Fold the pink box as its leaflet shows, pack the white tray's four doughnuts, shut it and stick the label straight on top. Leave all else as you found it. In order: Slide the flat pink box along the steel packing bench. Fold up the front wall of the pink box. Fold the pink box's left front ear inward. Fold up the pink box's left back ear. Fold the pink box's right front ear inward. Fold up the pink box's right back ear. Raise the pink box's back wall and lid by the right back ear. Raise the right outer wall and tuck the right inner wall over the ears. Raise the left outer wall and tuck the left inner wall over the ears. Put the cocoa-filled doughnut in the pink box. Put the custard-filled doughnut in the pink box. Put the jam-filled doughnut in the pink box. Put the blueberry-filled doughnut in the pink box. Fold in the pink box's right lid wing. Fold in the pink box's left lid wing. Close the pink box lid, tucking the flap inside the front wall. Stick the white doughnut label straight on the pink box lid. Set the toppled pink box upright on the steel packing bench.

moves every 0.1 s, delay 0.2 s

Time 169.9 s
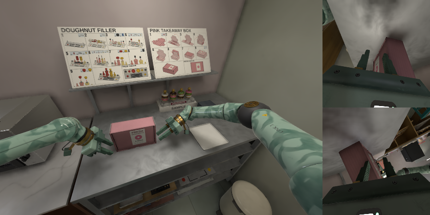C535 R495622347420546461530474408038e576559319 L438619328542588523469490595038e378556254 E482535

R509498501519503502500 L489498498518501505500
R508498502519503502500 L491497502518501505500
R505499505518503502500 L494499507519501505500
R503499506518503502500 L496498510519500505500
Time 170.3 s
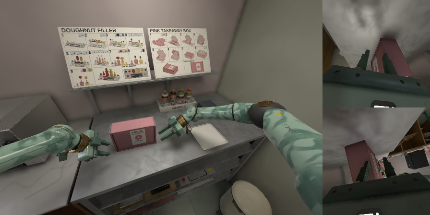C535 R498622348418553477527500404038e587556316 L433618328535583544472464589038e373558246 E482535

R501497506518503502500 L496498510518500505500
R499496506518503501500 L497497510518501506500
R499498507518503501500 L497498510518501506500e502528485
R498498508518503502500 L496498511519501505500e505536482
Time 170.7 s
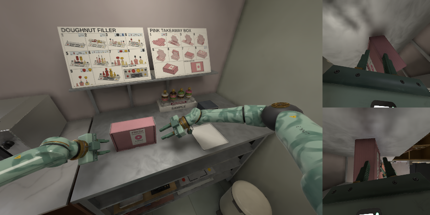C535 R498621351416554498522530407038e593556313 L432618333529568567478436574038e372564240 E482535

R498498506518503502500 L496498510519500505500e508538481
R498497506519503502500 L497497510519500506500e511538482
R498497507519503502500 L497498511520500506500e514539482
R498497507518503502500 L496498512519500505500e518539483
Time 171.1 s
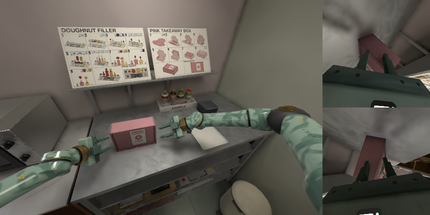C535 R497620354415551514518553417038e597559310 L430617337526551582483419556038e375580233 E482535

R498498507518503502500 L496498512519501505500e523540483
R498498507518503502500 L497497511519501506500e527539484
R499497506518503502500 L497497510520500506500e530537486
R498497506518503502500 L498498510519500505500e532534489
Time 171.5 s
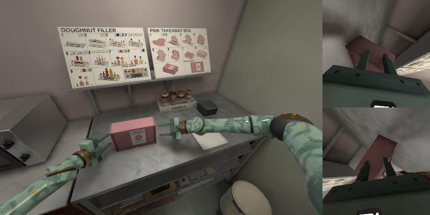C535 R496619358415541533512577437038e599565307 L429616343524525594492404528038e384596226 E482535

R497498506519503502500 L503499508519500505500e538534491
R497497506519503502500 L507499505518500505500
R497497506519504502500 L506500502511500503500
R495498504518504503500
